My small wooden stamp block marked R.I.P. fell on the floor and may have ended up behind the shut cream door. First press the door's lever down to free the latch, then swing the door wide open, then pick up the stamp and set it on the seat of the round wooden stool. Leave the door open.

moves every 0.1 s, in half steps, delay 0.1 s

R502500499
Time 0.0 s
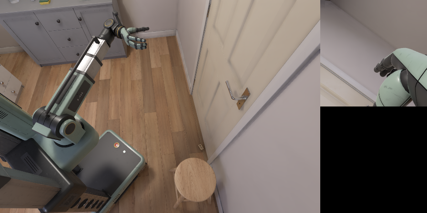C559 R477631430600494493493490401096t515488623i521606624m504606625r487607622e419646438

hold
Ri501500500r500489501
Ri502500500m501500500r500458494
Rm502500500r502436467
Rm502500500r503449447
Ri501500500r502477457
Rr501496479
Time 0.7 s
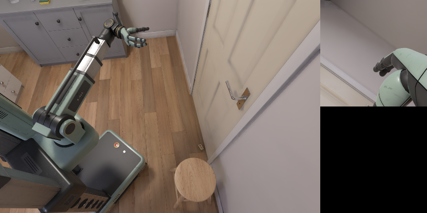C559 R477631430600494493493490401096t515488623i523606624m506606625r489543591e419646438

Rr500499493
Ri500499501r500500495
R509510497498498501500t500502501i500498501m500499500r500501496
R522526490494496500500t500506502i500494502m500497501r500500497
R540550482488494502500t500501500i500499500m500498500r500500499
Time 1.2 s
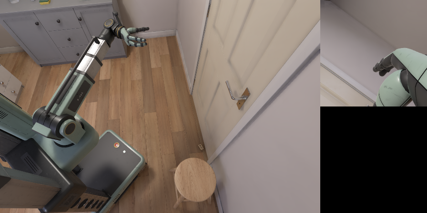C559 R477631430600494494493490401096t515488623i524604625m506606625r490540567e419646438

R556572474482490502500t500503501i500497500m500496500
R570590469478488504500t500505500i500498499m500496499
R577600466476486504500i500500499m500496500
R578604464475488509500i500503498m500496500
R580606463477488512500
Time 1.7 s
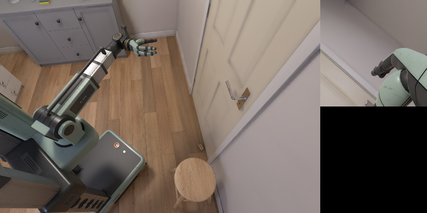C559 R489646425600495501500477403087t515496625i523595627m506601625r490540566e426660429

R578606464476488515500t500501500i501506498m500499500
R578606464476488517500t500506501i501505499m500497500r500500499
R578606464477490519500t500499500i501507498m500499500r500501500
R578606464478492523500t500498500i500503498
R577606464480492526500i500501499r500500501
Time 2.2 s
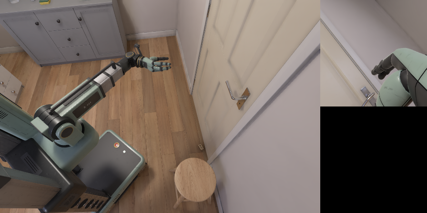C559 R503666419600503509509463408083t515499625i524598627m506597625r490540565e437678417

R577606464480494528500
R574606463482494528500
R574606463485496529500
R574608463488496532500t500502500i500507498
R572608464489498534500t500508501i500505499m500496500r500500498
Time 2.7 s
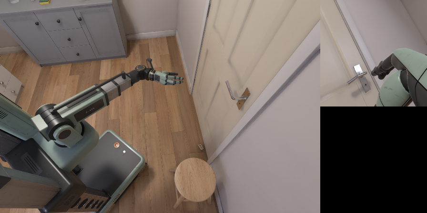C559 R521691411596523512522452415085t515496624i523595627m506597625r490540566e448691409

R572606464491498533500t500515502i500501500m500493500r500500497
R570606465492500532500t500516501i500496501m500492500r500500497
R571606462495500534500t500493499i501501499m500504500r500500501
R570608463497502535500
R570608463500502536500i501504498
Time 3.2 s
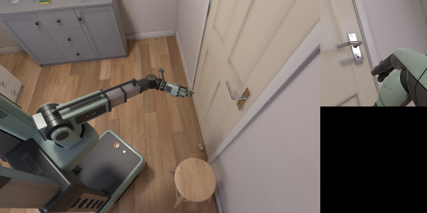C559 R535714403588545511534453419069t515509626i523596627m506591625r490540564e461701403

R570608463502504535500i500504498r500500501
R569610461504504535500i500504498
R569610461506504534500i500504498
R567610461508506535500i500504498
R567610461510506535500i500504498
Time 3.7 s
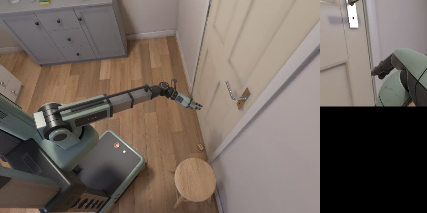C559 R549738395575566510543464417085t515496624i523596627m506597625r490540566e478710398

R567610461512508534500i500504498
R567610461514508533500i501504498
R565608462516510533500i501504498
R563604463517510530500i501504498
R554590468515508524500i500504498
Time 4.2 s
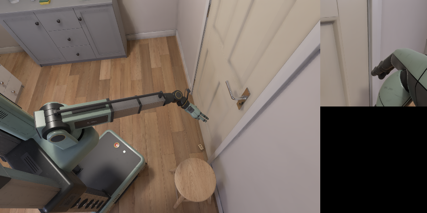C559 R563762387558581513545482412085t515496624i524595627m506597625r490540566e497720393

R542570475511506519500i500504498
R528544484507504514500i500505498
hold
hold
hold
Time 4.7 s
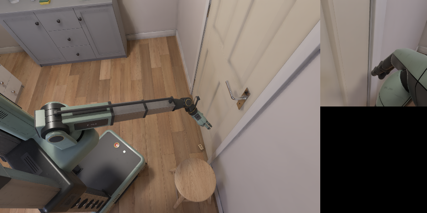C559 R571777383547587518543495410085t515496624i523596627m506597625r490540566e511727388

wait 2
R500500500
R500504500
R500514500e499516498
R500524500e499526498
R500538500e499540498
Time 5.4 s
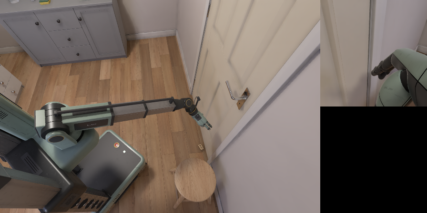C559 R571778382547587518543495410085t515496624i523596627m506597625r490540566e511727388

R500546500e500548500
R500558500e500558500
R500558500e500558500
R500552500e500552500
R500542500e500544500
